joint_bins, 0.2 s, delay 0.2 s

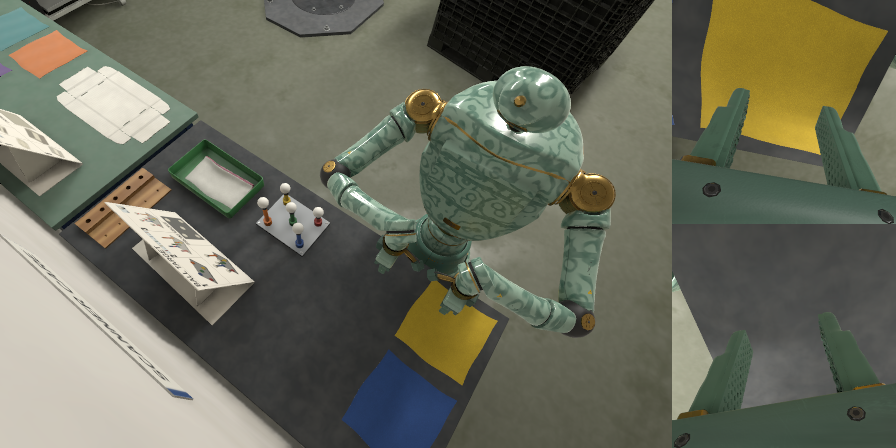R joints 70 27 -66 111 125 -139 39, 411 -97 203, -1 0 -100, 100 2 -1, 50. L joints 69 29 -64 113 127 -141 42, 413 110 209, 1 0 -100, -100 -2 -1, 50. Torso joints 367. Base. Camera 868 -7 1227, -40 -25 -88, -58 81 4

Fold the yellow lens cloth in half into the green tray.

128 128 128 128 128 128 128 117 128 128 128 128 128 128 128 117 128 127 158 128
